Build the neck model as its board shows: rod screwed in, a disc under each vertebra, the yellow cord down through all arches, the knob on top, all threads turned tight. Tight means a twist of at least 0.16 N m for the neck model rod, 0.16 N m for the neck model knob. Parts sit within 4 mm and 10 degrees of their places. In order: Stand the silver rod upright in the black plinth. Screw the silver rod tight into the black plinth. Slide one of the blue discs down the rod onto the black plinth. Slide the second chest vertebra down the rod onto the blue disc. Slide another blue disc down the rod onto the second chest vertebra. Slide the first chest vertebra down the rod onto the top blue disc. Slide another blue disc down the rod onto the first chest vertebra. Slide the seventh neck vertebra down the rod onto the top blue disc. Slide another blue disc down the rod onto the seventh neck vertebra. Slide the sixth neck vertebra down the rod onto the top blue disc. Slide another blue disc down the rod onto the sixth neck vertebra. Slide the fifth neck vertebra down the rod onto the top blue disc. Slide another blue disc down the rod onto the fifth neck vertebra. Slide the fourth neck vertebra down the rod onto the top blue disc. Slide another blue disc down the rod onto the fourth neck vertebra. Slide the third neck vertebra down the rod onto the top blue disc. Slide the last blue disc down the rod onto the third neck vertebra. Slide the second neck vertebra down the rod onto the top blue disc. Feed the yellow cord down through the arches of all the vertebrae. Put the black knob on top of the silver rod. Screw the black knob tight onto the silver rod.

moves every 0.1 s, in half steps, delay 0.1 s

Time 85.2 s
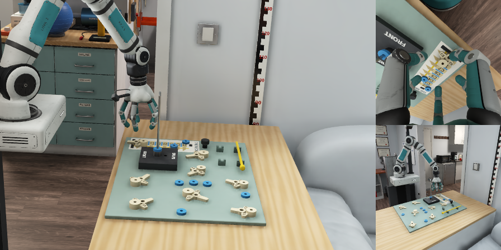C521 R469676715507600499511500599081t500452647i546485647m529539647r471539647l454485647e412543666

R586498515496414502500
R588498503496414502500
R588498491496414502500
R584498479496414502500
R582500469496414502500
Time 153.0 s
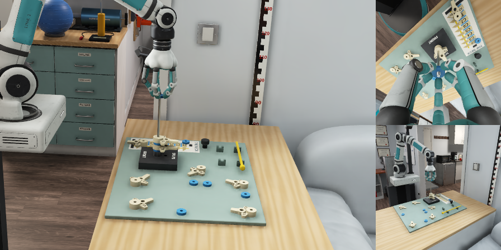C521 R483636682500600500600500501027t500480647i520493647m513518647r488518647l480494647e398532643

Ri501500500m501500500
Rr500501500
Rm500501500r500501500
Ri501499500
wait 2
R498506498500500494500
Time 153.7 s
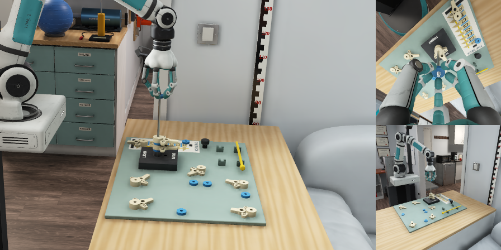C521 R483636682500600500600500501028t500480647i521493647m514519647r487518647l480494647e398532643

R498516498500500488500i501500500
R496524498500500478500m501500500
R494528496500500468500r499500500l499500500
R492528496501500460500t500501500
R492526498501500458500m500501500
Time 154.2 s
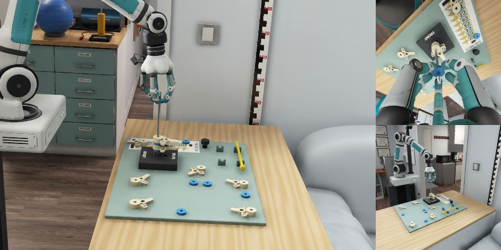C521 R483642681519598500598481501029t500479647i522493647m514519647r487518647l479494647e390530640

R492526498501500460500m500501500r500501500
R492526498501500464500i501500500r500501500l499499500
R492524498500500468500t500501500
R494524498500500472500
R496522498500500478500
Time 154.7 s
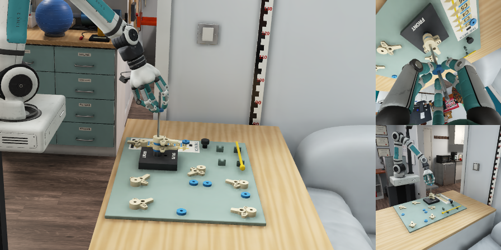C521 R481649681550586500586450501030t500479647i523493647m514520647r486519647l478493647e384530638

R496524498500500482500l499500500
R498538498502500488500i501499500
R500556500502500494500
R500564498
R500564498500500498500
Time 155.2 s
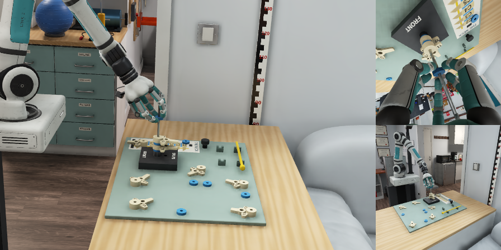C521 R481660682560580501580440501029t500480647i524492647m514520647r486519647l477493647e393531644

R500548498i501500500l499500500
R498530498
R498512498
hold
Ri501500500
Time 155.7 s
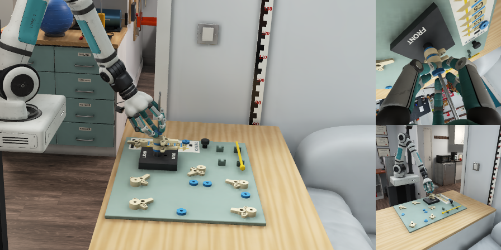C521 R481669682560580501580440501029t500480647i525492647m514520647r486519647l476493647e399533649

hold
hold
hold
R488496498500500504500t500495499i498501500m500500499r499501499
R476494496500500510500t500492499i501500500m502503499r497504499l497499500
R474492496500502514500t500489500i505499500m504506500r495506500l494498500
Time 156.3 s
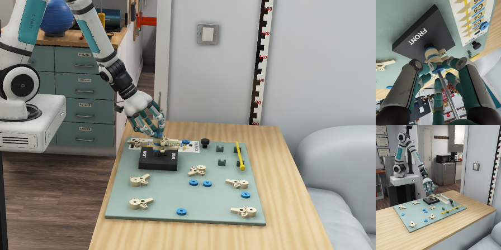C521 R479669682558582501582442501033t500476647i525492647m514520647r486520647l476493647e397533648

R478492496500502516500t500489500i509497500m506508500r494508500l491497500
R480490498500500518500t500489500i511496500m507509500r493509500l489496500
R480490498500500520500t500489500i511496500m507510500r493510500l488496500
R480490498500500520500t500489500i511496500m507510500r493510500l488496500
R480492498500498520500t500489500i511496500m507510500r493510500l489496500
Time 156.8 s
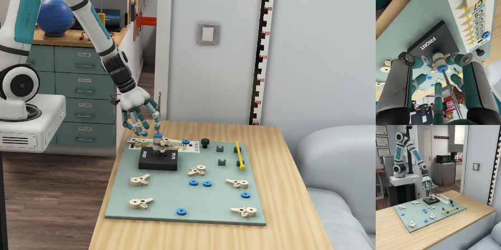C521 R473667681545589500589455500061t500461647i537488647m523531647r477531647l463488647e394531645

R480494490498492522500
R480494482498488524500
R482494478498488524500
R480496478496486524500
R480496478496486524500
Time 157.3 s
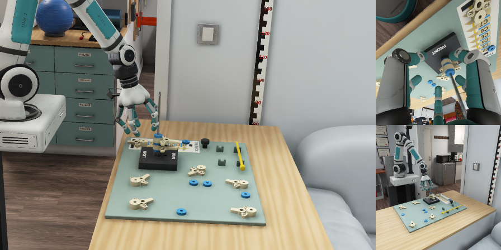C521 R467666677523597501597477510081t500452647i546485647m528539647r472539647l454485647e392531642

R482496478498486524500
R491504458496472520500
R503518428494452514500
R509526408494442510500
R511526404496438508500
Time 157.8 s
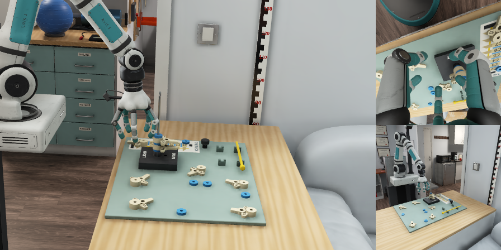C521 R466669663507600501590493542081t500452647i546485647m528539647r472539647l454485647e396531640

R511526404496436506500
R511536404496436506500
R511554408496438506500
R509560426496450506500
R505552458498472502500
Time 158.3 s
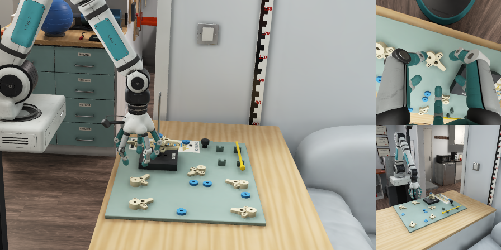C521 R469681639500600501556499583081t500452647i546485647m528539647r472539647l454485647e410535635

R500536486498490500500
R498516498
hold
R498498498
hold
R498506498t500503500i496502500m498497500r502497500l503501500
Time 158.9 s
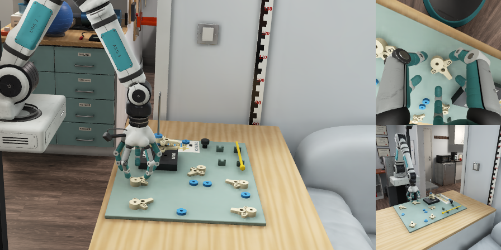C521 R469686638500600500552500586081t500452647i546485647m528539647r472539647l454485647e414537635

R498518498t500505500i495502500m497496500r503496500l505502500
R498530498t500505500i495502500m497496500r503496500
R498536498t500505500i494502500m497496500r503496500l505502500
R498532500t500505500i494502500m497496500r503496500l505502500
R498522500t500505500i494502500m497496500r503496500l505502500
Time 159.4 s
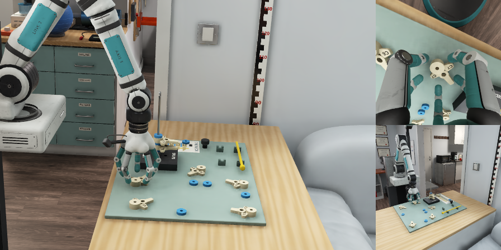C521 R469693637500600500552500585069t500458647i540487647m525535647r475535647l460487647e421541635

R498512498t500505500i494502500m497496500r503496500l505502500
R498504498t500505500i494502500m497496500r503496500l505502500
Rt500505500i494502500m497496500r503496500l505501500
Rt500505500i494502500m497496500r503496500l505501500
Rt500505500i494502500m497496500r503496500l505501500
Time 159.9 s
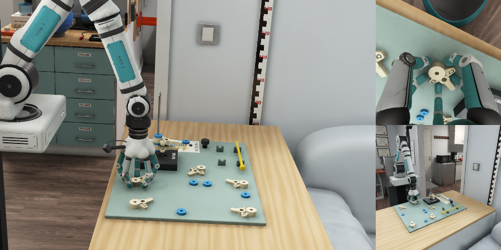C521 R469695638500600500552500585056t500465647i532490647m521530647r479530647l466489647e423542636

Rt500505500i494502500m497496500r503496500l505502500
Rt500505500i494502500m497496500r503496500l505502500
Rt500501500i494502500m500499500r500499500l505502500
Rt500500499i494502499l506502499
Ri498501499r500500499l506502499
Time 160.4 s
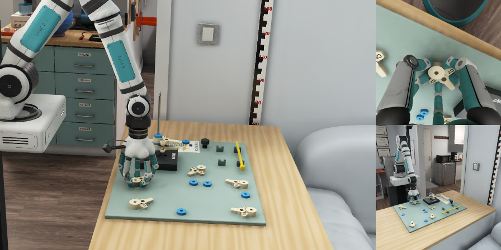C521 R469695638500600500552500585048t500469647i524492648m519526647r481526647l474492647e423542636

Rl505502500
Rt500503499i495502498m497496498r503496498l502501499
Rt500507498i488504495m494491496r507491496l507502496
Rt500511496i483506492m490487494r510486494l513504493
Rt500512495i483506491m491486493r510486493l515504492
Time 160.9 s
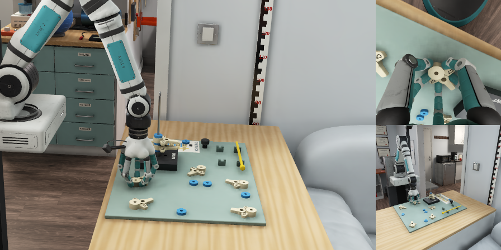C521 R469695638500600500552500585046t500470646i522493647m518525646r482526646l476493646e423542636

Rm492487494r509487494
Ri484505492
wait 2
R498484498
R498466498
R498440500
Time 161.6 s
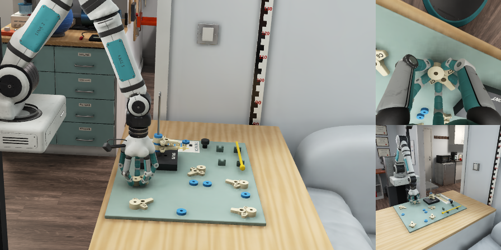C521 R469692637500600500552500585044t500470646i522493647m517525646r482525646l477493646e420540635

R500418506500504500500
R506400522500514500500
R511392538500524500500
R515388546500530500500
R517390548502534500500i484504492m493487494r508487494l514503493
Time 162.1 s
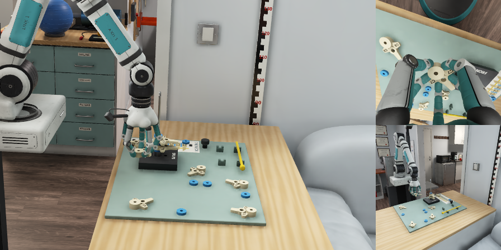C521 R471666645501600500565500576044t500470646i522493647m517525646r482525646l477493646e399532636

R519392552502536500500
R519394556502536502500
R521396560500538502500
R523402566500544500500
R527414578502552500500
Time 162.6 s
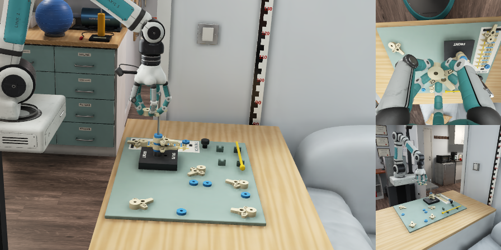C521 R477638661501600499588500548044t500470646i522493647m517524646r482525646l477493646e389530637

R529428586502556500500
R529454582502552500500
R525478570502546500500r507486495l515503493
R515504544502530500500
R506518518502516500500
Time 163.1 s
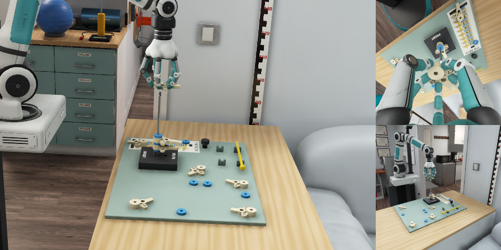C521 R484628681500600500600500508044t500470646i522493647m517524646r482525647l477493646e396531642

R500516504
hold
hold
hold
R498500498
R498502498
